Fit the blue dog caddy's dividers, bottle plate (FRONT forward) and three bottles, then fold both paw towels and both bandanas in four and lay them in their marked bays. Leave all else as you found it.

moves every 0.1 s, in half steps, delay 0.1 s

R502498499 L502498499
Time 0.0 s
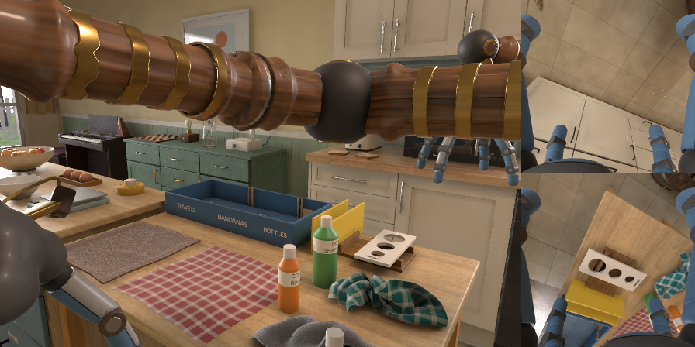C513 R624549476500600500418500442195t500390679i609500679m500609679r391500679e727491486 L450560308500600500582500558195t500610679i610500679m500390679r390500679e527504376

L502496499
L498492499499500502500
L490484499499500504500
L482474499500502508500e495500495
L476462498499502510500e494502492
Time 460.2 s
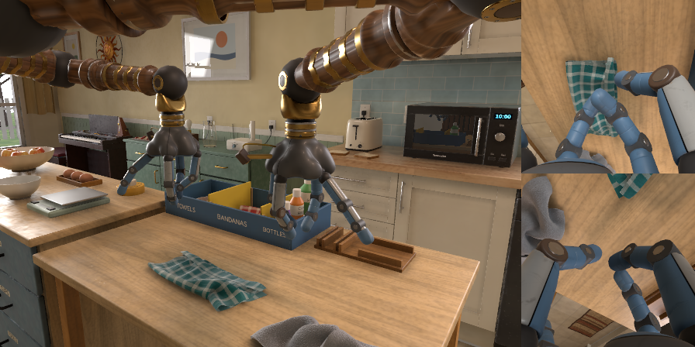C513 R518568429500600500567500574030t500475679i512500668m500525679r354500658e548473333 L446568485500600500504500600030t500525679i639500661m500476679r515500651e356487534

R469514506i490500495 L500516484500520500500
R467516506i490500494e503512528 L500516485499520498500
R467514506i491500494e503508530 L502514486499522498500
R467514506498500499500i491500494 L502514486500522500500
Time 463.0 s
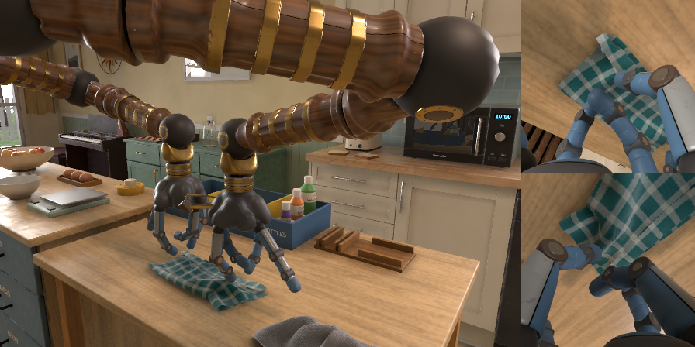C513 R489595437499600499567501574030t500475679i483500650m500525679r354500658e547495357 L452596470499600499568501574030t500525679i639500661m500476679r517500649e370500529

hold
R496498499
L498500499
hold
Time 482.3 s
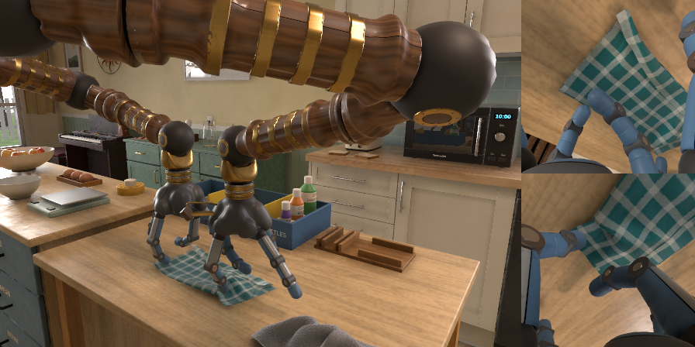C513 R490598437500600500567500574140t500450679i483500650m500610679r354500658e547496357 L452599470500600500567500574145t500615678i639500661m500450679r517500649e370501529

hold
hold
R498500499 L498500499
hold
L498500499
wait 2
Lt500495501m500507502r490500510
Lt500471509r489500511
Lt500471509
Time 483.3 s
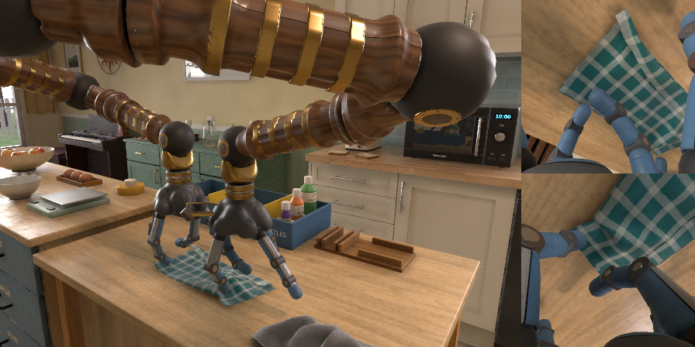C513 R490599437500600500567500574140t500450679i483500650m500610679r354500658e547496357 L452599470500600500567500574133t500607681i639500661m500454680r510500657e370502529

Lt500470506m500509500r488500510
Lt500470502m500510499r488500510
Lt500470501m500510499r487500510
Lt500470498m500509499r487500509
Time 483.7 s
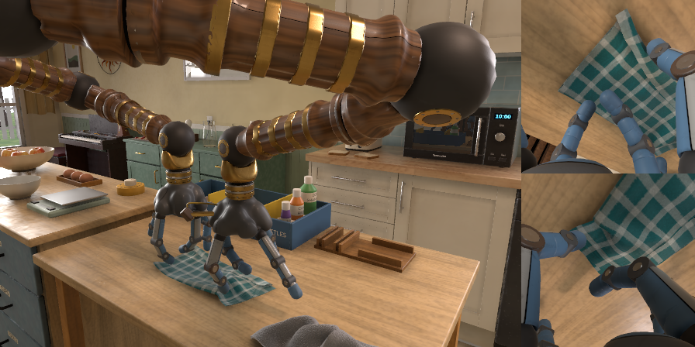C513 R490599437500600500567500574140t500450679i483500650m500610679r354500658e547496357 L452599470500600500567500574081t500565687i639500661m500465680r497500668e370502529

Lt500471495r486500508
Lt500477494m500503499r486500508
Lt500483493r485500507
Lt500491496r485500507
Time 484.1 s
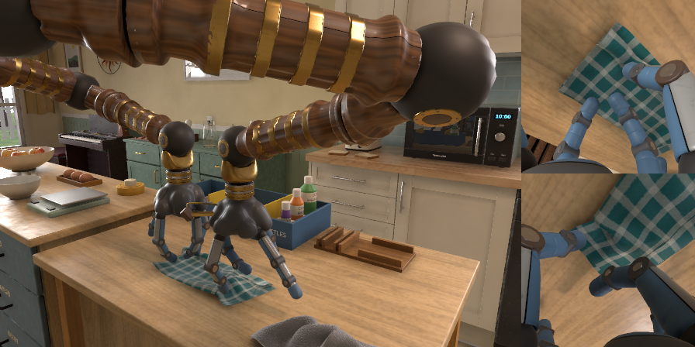C513 R490599437500600500567500574140t500450679i483500650m500610679r354500658e547496357 L452599470500600500567500574044t500534681i639500661m500470679r481500678e370502529

Lr485500506
Lr484500505
Lr484500504
R504492499500498500500 L497496503r484500504
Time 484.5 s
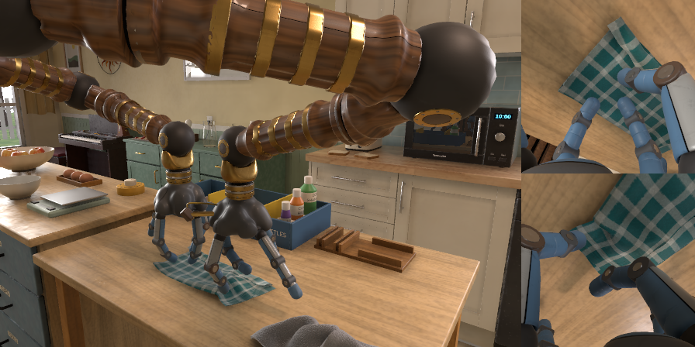C513 R490599437500600500567500574140t500450679i483500650m500610679r354500658e547496357 L452599470500600500567500574040t500530679i639500661m500470679r464500684e370502529

R513482499500494500500 L498490508r484500503
R519474499500490500500 L498488514r483500502
R521472499500490500500 L498488516r483500502
R523474498500490500500 L497488518r483500501
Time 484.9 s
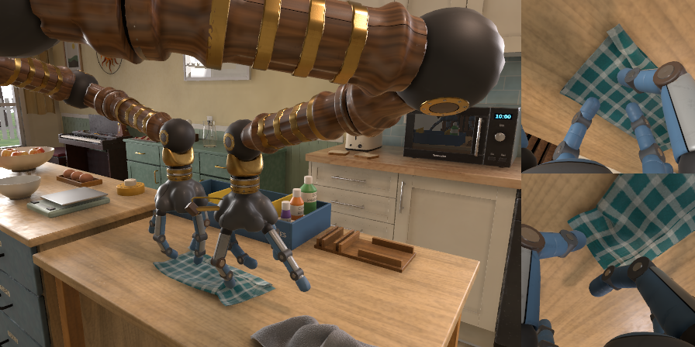C513 R494594437500600500562500578140t500450679i483500650m500610679r354500658e548491355 L452597473500600500567500574040t500530679i639500661m500470679r442500688e368500530

R523474500500490500500 L497488518r483500500e493488504
R523474500500490500500 L497490518r483500499e493488504
R525474498500490500500 L497490518r483500499e495488503
R523474498500490500500 L497490518r483500498
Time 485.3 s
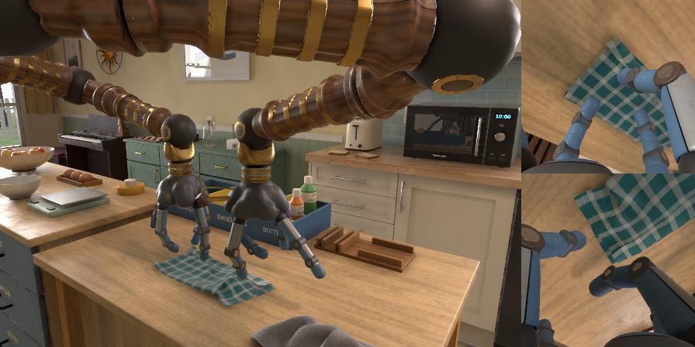C513 R499589437500600500556500583140t500450679i483500650m500610679r354500658e549485351 L452595477500600500567500574040t500530679i639500661m500470679r422500688e367497531

R523472500500490500500 L497488518r484500497
R523474500500490500500 L495488517r487500497
R523474498500490500500 L497490518r488500496
R523474498500492500500e502470494 L497490518r488500496
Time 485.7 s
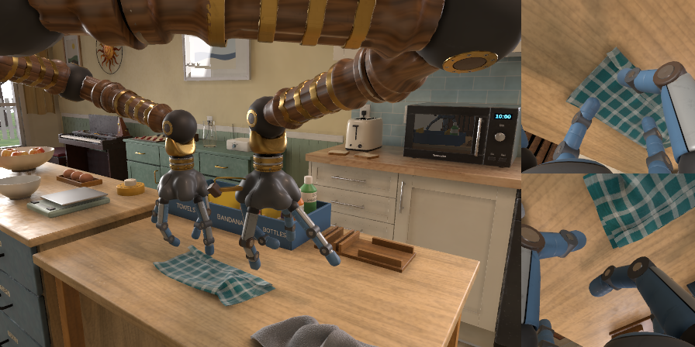C513 R505583437500600500549500587140t500450679i483500650m500610679r354500658e549480348 L452593481500600500567500574040t500530679i639500661m500470679r405500685e364495532

R523474500501492498500e501472496 L497488518r488500496e495490503
R521472499501490498500 L497488518r488500495e493488502
R523472498500490500500 L499488518r489500495
R521478497498490499500 L496492515r489500495
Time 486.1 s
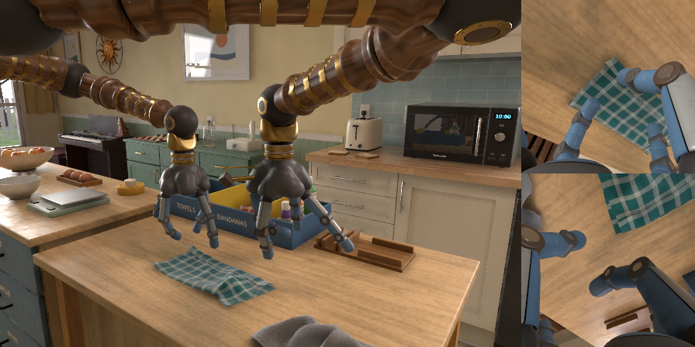C513 R510578437500600501544499590140t500450679i483500650m500610679r354500658e549475346 L452591485500600500567500574040t500530679i639500661m500470679r392500680e363493532

R519478499500492500500 L498490516r488500494
R515482500500494500500 L497492512r489500494
R508488500 L497494505r490500494
R502492501500498500500 L497496503r490500494
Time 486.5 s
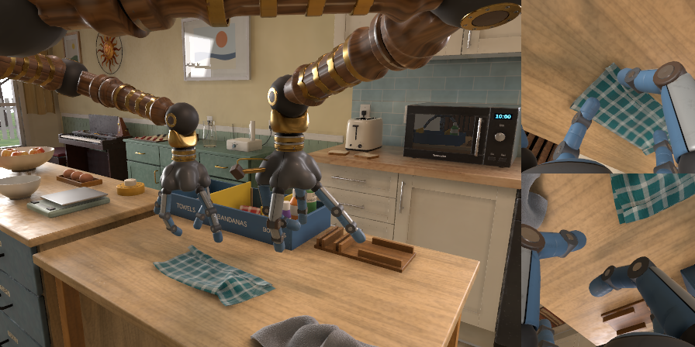C513 R514574437500600500539500592140t500450679i483500650m500610679r354500658e549472343 L452589488500600500567500574040t500530679i639500661m500470679r379500673e361492533

Lr490500493
Lr490500493
Lr490500493
Lr492500494
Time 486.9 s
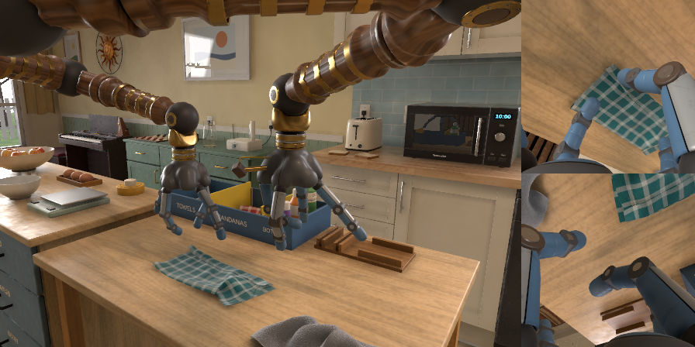C513 R515574437500600500538500592140t500450679i483500650m500610679r354500658e549471343 L452589488500600500567500574040t500530679i639500661m500470679r366500665e361492533

hold
hold
hold
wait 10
Rt500506500i560500536m500494500 Li507500496r493500496
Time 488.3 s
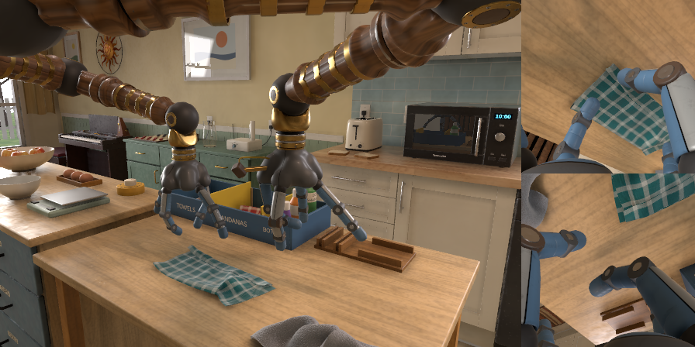C513 R515574437500600500538500592140t500450679i483500650m500610679r354500658e549472343 L452589488500600500567500574040t500530679i639500661m500470679r361500661e361492533

R494500498500502500500t500511500i634500528m500489500 L497500497
R492502498500504500500t500512500i655500499m500488500 L495500495500502500500
R490502497501506498500t500512500m500489500 L494498492i501500500r499500500
R488502497501506498500t500507500m500489500 L494498492
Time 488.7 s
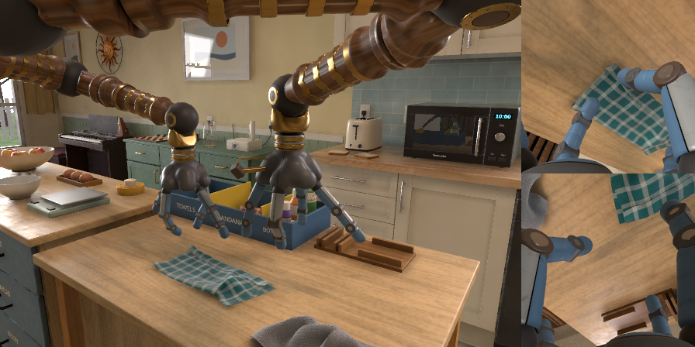C513 R514574437500600500541500591114t500463679i630500670m500596679r354500658e549472343 L452589487500600500568500574040t500530679i647500657m500470679r353500657e361492533

R486504496500508500500t500505500m500489500 L494498492
R486504496500508500500t500504500m500489500 L494498492500502500500
R488504497500508500500m500489500 L494500492
R486504496500508500500m500489500 L494500492
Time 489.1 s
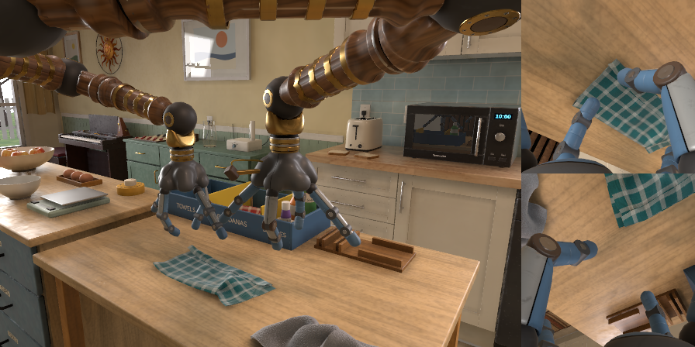C513 R512575436500600500546500589094t500469679i645500658m500583679r354500658e549474344 L451589486500600500568500573040t500530679i646500657m500470679r354500657e361492533

R486504496500508500500m500489500 L494498492
R486504498500508500500m500488500 L494498492500502500500
R486504498500508500500m500488500 L494500492
R486504496500508500500m500488500 L494500492
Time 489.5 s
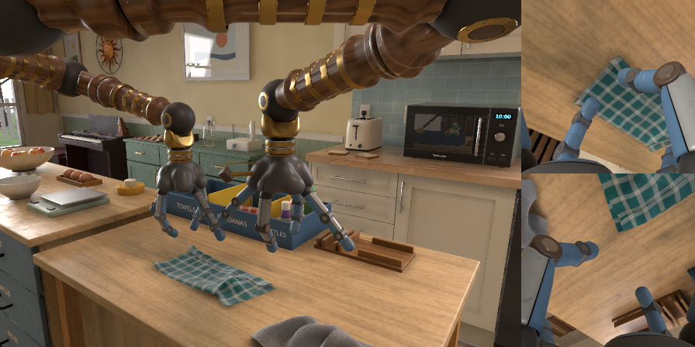C513 R509577436500600500551500586082t500470679i645500658m500571679r354500658e549475344 L450589484500600500569500572040t500530679i646500658m500470679r354500657e361492533

R486504496500508500500m500488500 L492498492
R486504496500508500500m500488500 L492498492500502500500
R486504498500508500500m500488500e501500513 L494498492
R486504498500508500500m500487500e501498513 L494498492
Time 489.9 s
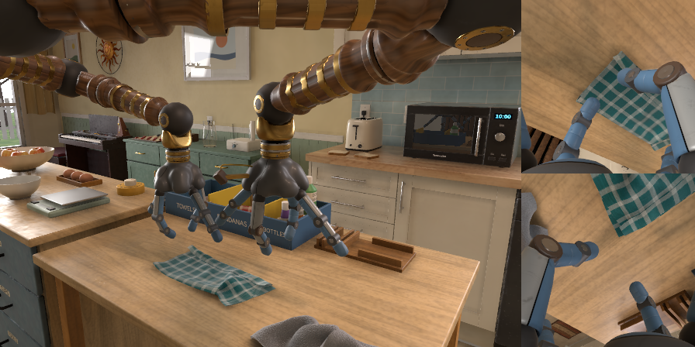C513 R507578435500600500557500582066t500470679i645500658m500555679r354500658e549476345 L449589482500600500570500572040t500530679i646500658m500470679r354500657e361493533

R486502496500508500500m500487500e500506506 L494500492
R486502496500508500500m500487500e500510506 L494500492
R488504497500508500500m500487500e500512506 L494498490500502500500e502496501
R488504497500508500500m500487500 L494498490
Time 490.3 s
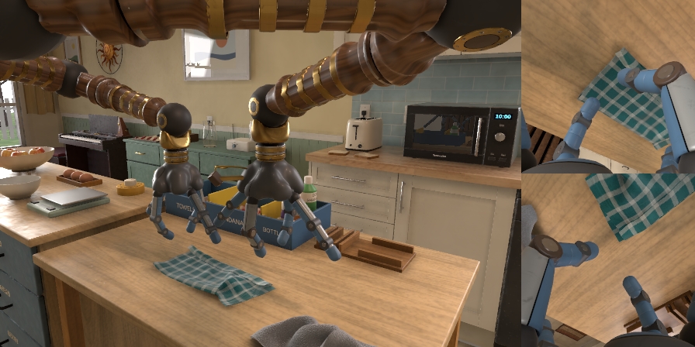C513 R504579434500600500562500579051t500470679i645500658m500540679r354500658e549477346 L448589481500600500570500571040t500530679i646500658m500470679r354500657e361493533

R486504496501508498500t500504499m500495498r501500501 L494498492
R486506496501508498500t500511495i495500505m500486493r505500504 L494500492
R486504496500508500500t500500499i501500500m500498500r500500499 L493500494500502500500
R486504496500508500500t500503499i498500502m500491498r502500502 L494500492
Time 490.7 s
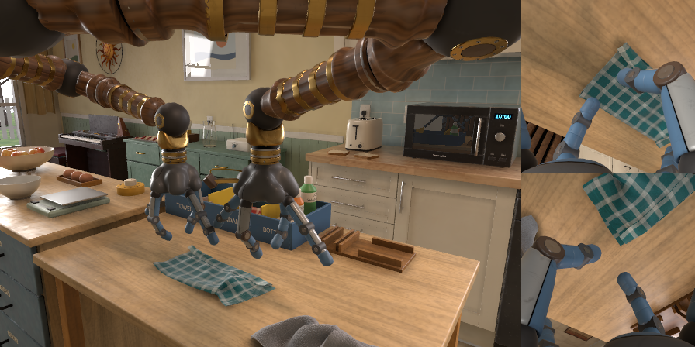C513 R502580434500600500567500574031t500477676i644500660m500528676r357500660e549479346 L447589479500600500571500571040t500530679i646500658m500470679r354500657e362493533

R486504496500508500500t500506497i496500503m500487495r506500505 L494500492
R486504496500508500500t500510495i491500507m500483492 L496500493
R488504497500508500500t500493503i505500496m500506504r497500497 L496500493499502498500
R488506499500508500500i506500495m500513507 L494500492
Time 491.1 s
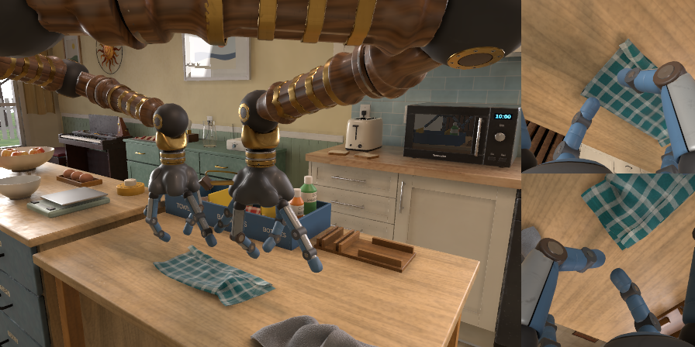C513 R500582433500600500571500570016t500481674i635500667m500517672r361500664e549481347 L447589478500600500571500570040t500530679i646500658m500470679r354500657e362493532

R488506499500508500500 L493500494500502500500
R488504497500508500500i505500496 L495500495
R488506497500508500500i505500496 L496500493
R488506497500508500500i505500496 L494500492
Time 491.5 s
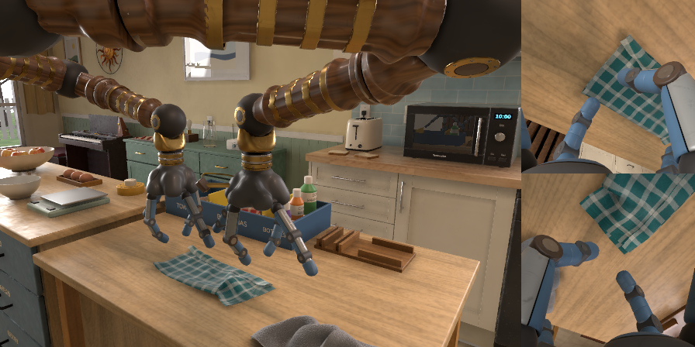C513 R498583433500600500576500565040t500470679i644500660m500530679r354500658e549483347 L446590476500600500572500569040t500530679i646500658m500470679r354500657e362493532

R486506498500508500500 L494500492500502500500
R488506499 L496502493
R488508497 L496504493
R488508497 L494504492
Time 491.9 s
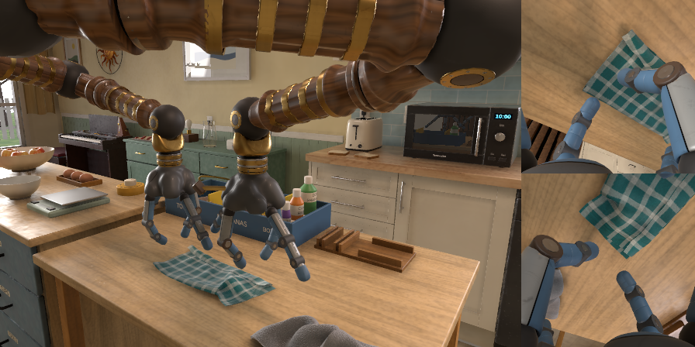C513 R496585433500600500578500563040t500470679i646500658m500530679r354500657e549486348 L445590475500600500573500569040t500530679i646500658m500470679r354500657e362494532

R488506497 L494502492
R490506497 L496502493
R490508499 L496502493
R490508499 L496504493
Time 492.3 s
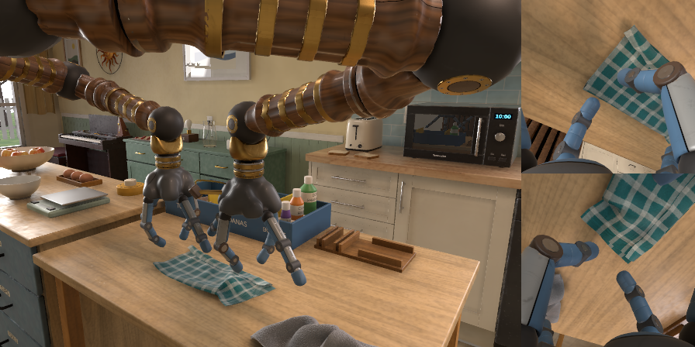C513 R494587432500600500578500563040t500470679i646500657m500530679r354500657e549487349 L445591473500600500572500569040t500530679i646500658m500470679r354500657e363495532

R490508499e499504512 L495504495
R490508497 L495504495
R490508497 L495504495
R490508497 L496504493
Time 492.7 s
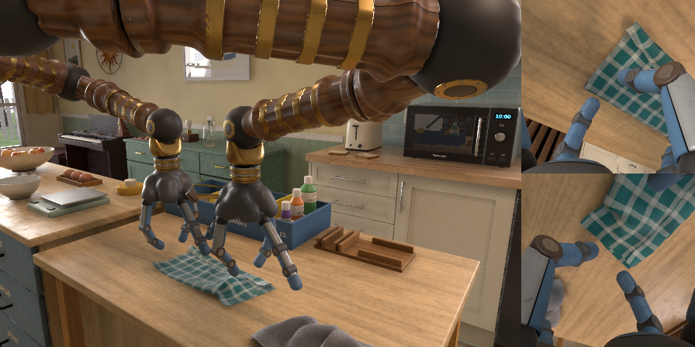C513 R492589432500600500578500563040t500470679i646500657m500530679r354500657e549489350 L444592472500600500573500569040t500530679i646500658m500470679r354500657e363496532

R490508497 L498504493
R490508497 L497506495
R490508499 L497506495
R490508499 L497504495
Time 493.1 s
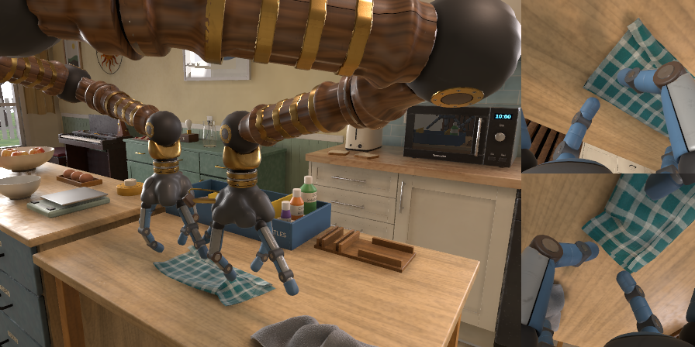C513 R491591432500600500578500563040t500470679i646500657m500530679r354500657e548490351 L444594471500600500573500569040t500530679i646500658m500470679r354500657e363497531

R490510499 L495504495
R492510498 L495506495
R492508498 L497506495
R492508498 L497504495
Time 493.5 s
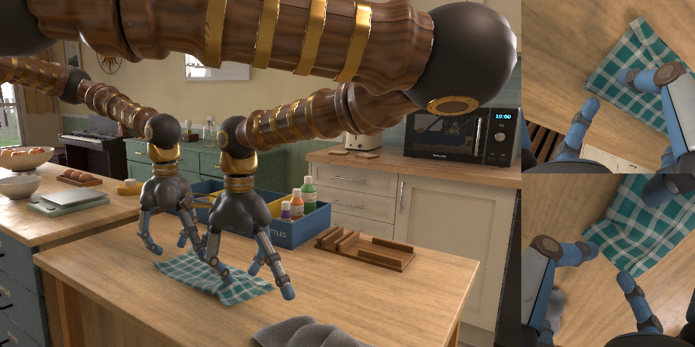C513 R489593432500600500578500563040t500470679i646500657m500530679r354500657e548492351 L444595470500600500572500569040t500530679i646500658m500470679r354500657e364498531

R490508497 L497504495
R490508499 L497504495
R492506500 L497504495
R494504498
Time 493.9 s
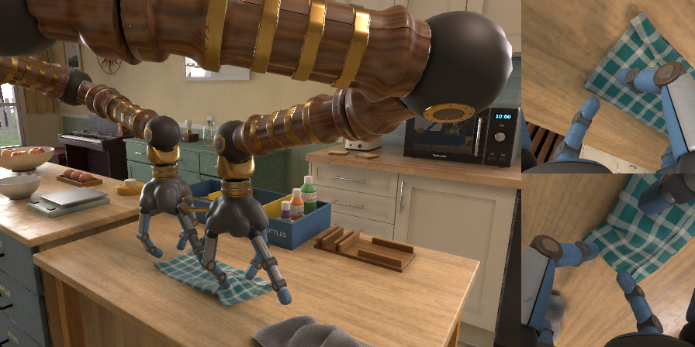C513 R488596432500600500578500563040t500470679i646500657m500530679r354500657e548494352 L444596469500600500573500569040t500530679i646500658m500470679r354500657e364499531

R496502499 L497500497
hold
hold
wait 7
R498508499 L498510499
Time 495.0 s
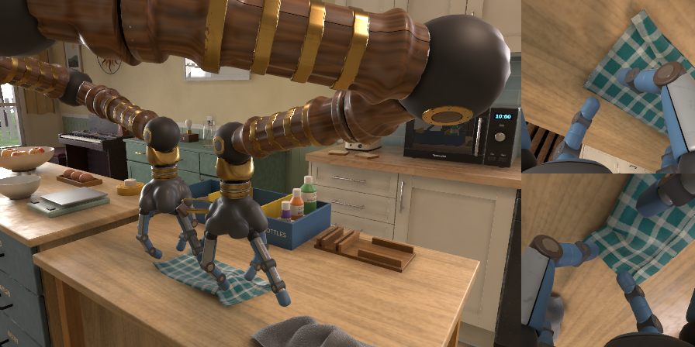C513 R487596432500600500578500563040t500470679i646500657m500530679r354500657e548495352 L444596469500600500573500569040t500530679i646500658m500470679r354500657e364499531

R498518499e498508508 L498518499
R496522499 L498520499
R498518499 L498520499
R498514499 L496518499
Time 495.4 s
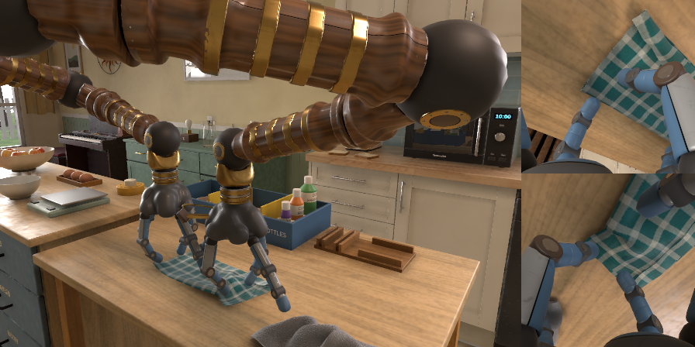C513 R487600432500600500578500563040t500470679i646500657m500530679r354500657e547497353 L444600469500600500572500569040t500530679i646500658m500470679r354500657e365502530

R499512498 L496512499
R497510497 L498508499
R496508499 L498508499
R498506501 L498506499
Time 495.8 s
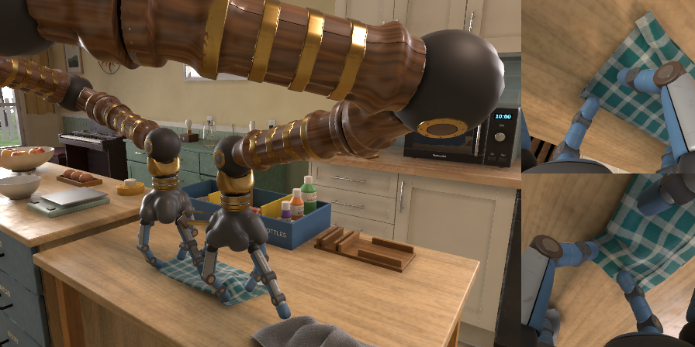C513 R487603431500600500578500563040t500470679i646500657m500530679r354500657e547499353 L444603469500600500572500569040t500530679i646500658m500470679r354500657e364503530

L498504499
R498502499
L498504499t500501500
Rt500499500
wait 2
Rt500504500m500495500 Lt500496500m500504500
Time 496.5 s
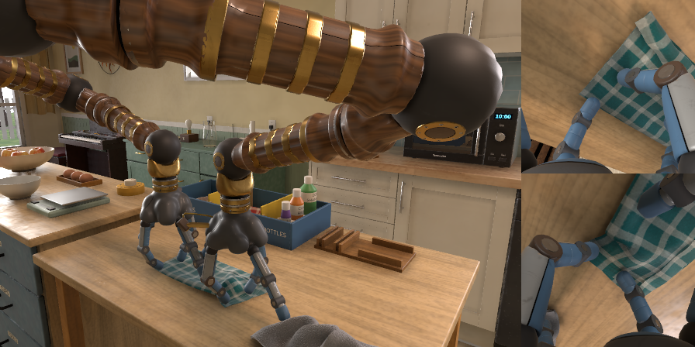C513 R487604431500600500578500563040t500470679i646500657m500530679r354500657e547499353 L444604469500600500572500569039t500530678i646500658m500471678r354500657e364503530

hold
Rt500505500 Lt500496500
Rt500504500m500495500 Lt500496501m500504501
Rt500504500m500496500
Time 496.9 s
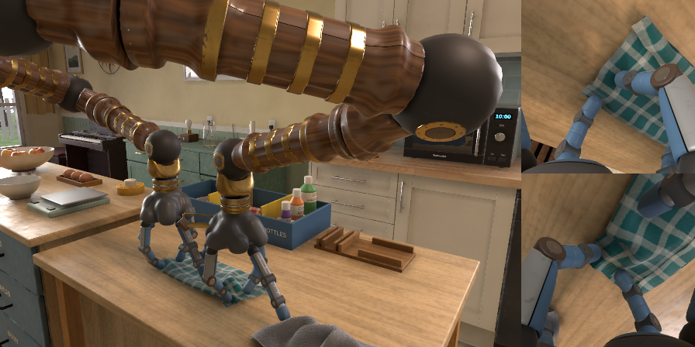C513 R487604431500600500578500563030t500475679i646500657m500525679r354500657e547499353 L444604469500600500572500569030t500524678i646500658m500475678r354500657e365503530

Rt500504500m500496500 Lt500496501m500504501
Rt500504500m500495500 Lt500495500m500504500
Rt500504500 Lt500495500m500505500
Rt500504500m500496500 Lt500495500m500505500
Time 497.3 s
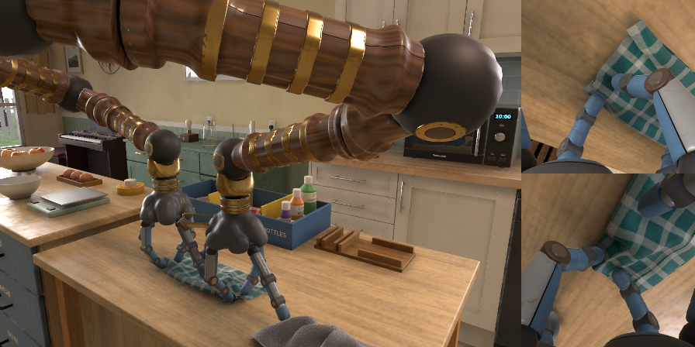C513 R487604431500600500578500563019t500480679i646500657m500519679r354500657e547499353 L444604469500600500573500569018t500518679i646500658m500481678r354500657e364503530

Rt500504500m500496500 Lt500496500
Rt500504500m500496500 Lt500496500m500504500
Rt500505500m500495500 Lt500496500m500504500
Rt500505500m500495500 Lt500496500
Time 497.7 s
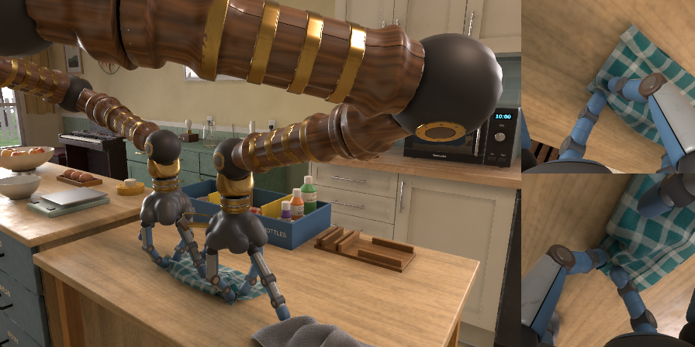C513 R487604431500600500578500563011t500485679i646500657m500515679r354500657e547499353 L444604469500600500573500569008t500513679i646500658m500485678r354500657e364503530

Rt500505500m500495500 Lt500495500m500504500
Rt500505500m500495500 Lt500495500m500504500
Rt500505500m500495500 Lt500501500m500505500
Rt500505500m500495500 Lt500494496i499500501m500509495r501500501
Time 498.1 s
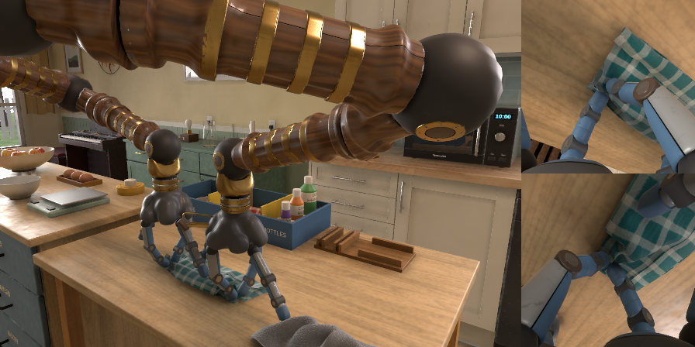C513 R487603432500600500578500563002t500490680i646500657m500511680r354500657e547499353 L444603469500600500572500569003t500510680i646500658m500487680r354500657e364503530

Rt500502499m500498499 Lt500483489i496500503m500523485r504500503
Rt500513492i497500503m500482489r503500503 Lt500473483i492500506m500534474r508500506
Rt500523485i493500506m500468478r507500506 Lt500472481i492500507m501536471r508500507
Rt500530479i493500506m500459468r508500506 Li492500506r508500506
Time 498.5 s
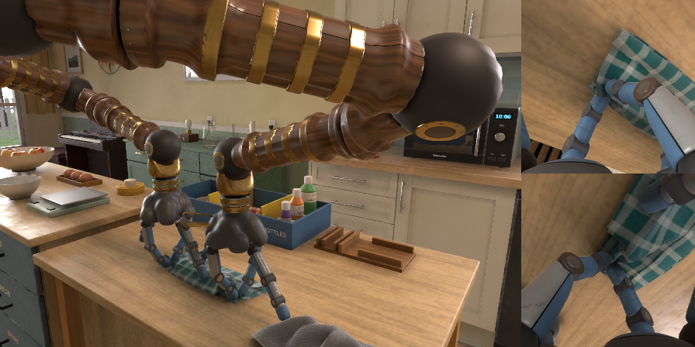C513 R487603432500600500578500563000t500491680i644500660m500510680r357500660e547499353 L444604469500600500573500569000t500508678i639500663m499489678r360500663e365503530

Ri492500506r508500506 Li492500506r508500506
Ri492500506r508500506 Li492500506r508500506
Ri492500506r508500505 Li498500502r503500502
Ri492500505r508500505
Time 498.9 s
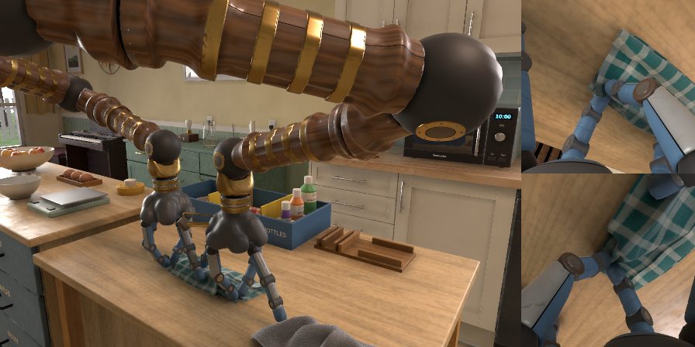C513 R487603432500600500578500563000t500491680i634500667m500510680r367500667e547499353 L444604469500600500573500569000t500508678i629500671m499489678r371500671e365503530

Ri492500505r508500505
Ri492500505r508500505 Li499500500r501500501
Ri492500505r508500505 Li498500501r503500501
Ri493500504r509500504 Li496500502r502500501
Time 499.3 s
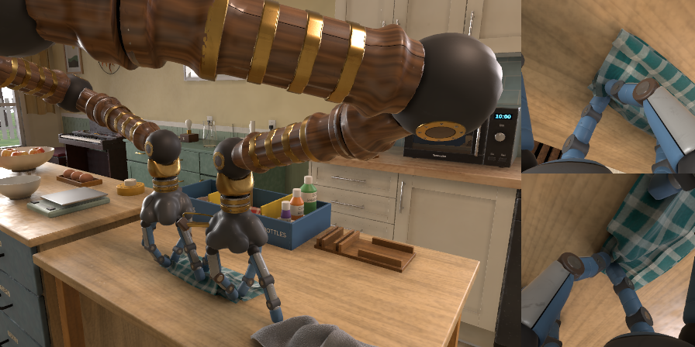C513 R487603432500600500578500563000t500491680i625500673m500510680r376500673e547499353 L444604469500600500573500569000t500508678i628500671m499489678r372500672e365503530

Ri496500502r508500504 L497502497i495500503r502500501
R498498499 L497498497i495500503r505500502
R498494499i498500500 L496494499i495500502r505500502
R499490498i498500501 L496490501r504500502e501488502
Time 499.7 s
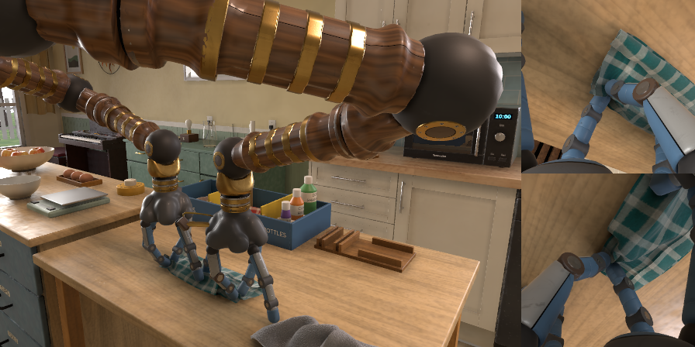C513 R488603432500600500578500563000t500491680i620500676m500510680r384500677e547499353 L444603469500600500573500569000t500508678i623500674m499489678r378500674e364503530

R499486498i497500501 L496488501i497500501r505500502
R497486497i497500501 L496486501i495500502r506500503
R497486497 L496484501i495500502r505500502
R498484499 L496484501r503500501
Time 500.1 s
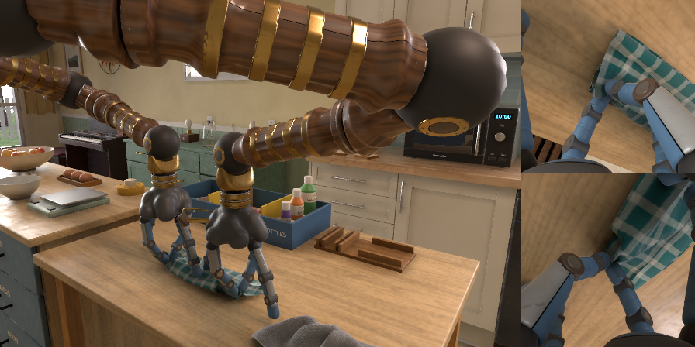C513 R487600431500600500578500563000t500491680i616500677m500510680r384500677e547497352 L443600469500600500573500569000t500508678i617500676m499489678r383500677e364500531

R500484500e502484507 L496484501
R500484500 L496486501
R498486499 L496486501
R499488498 L496488501
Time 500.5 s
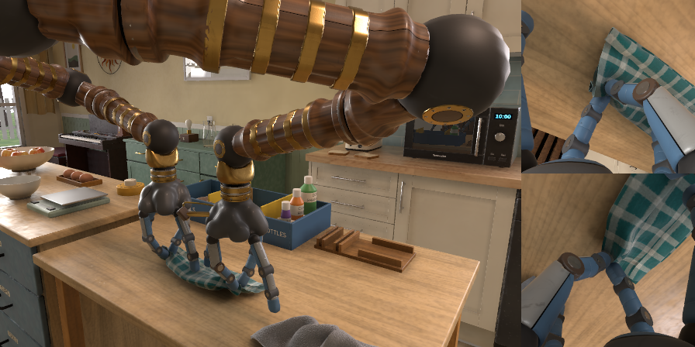C513 R488597431500600500578500563000t500491680i616500677m500510680r384500677e548495353 L443598470500600500573500569000t500508678i616500677m499489678r385500677e364499531

R499492498 L496492501
R498496499
hold
hold
hold
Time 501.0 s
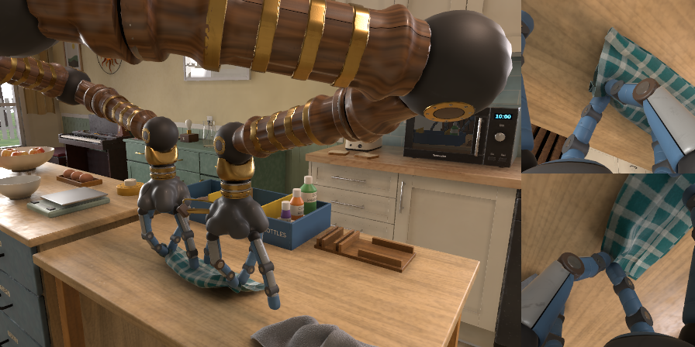C513 R488596431500600500578500563000t500491680i616500677m500510680r384500677e548494352 L443596470500600500573500569000t500508678i616500677m499489678r385500677e363498531

R498496499 L498496501
R501494502 L501494504
R504490507 L504490507
R508486510 L506488510
R509484513 L507484514
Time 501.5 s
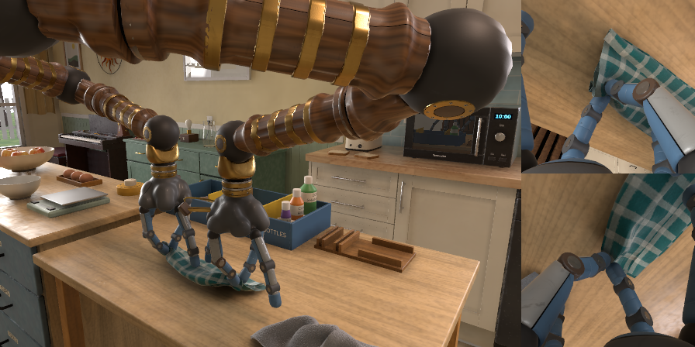C513 R489595432500600500578500563000t500491680i616500677m500510680r384500677e548493353 L444595471500600500573500569000t500508678i616500677m499489678r385500677e363497532

R510482515 L508482517
R512480516 L508482517
R512480516 L510482517
R510482515 L510480517
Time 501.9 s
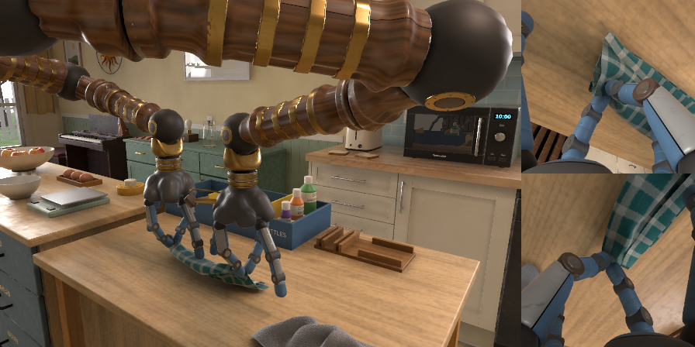C513 R492591436500600500578500563000t500491680i616500677m500510680r384500677e548490354 L446591475500600500573500569000t500508678i616500677m499489678r385500677e363494532

R511482513 L510480515
R512482516 L510482515
R512482518e500486515 L510484517
R512482516e501484513 L509484519
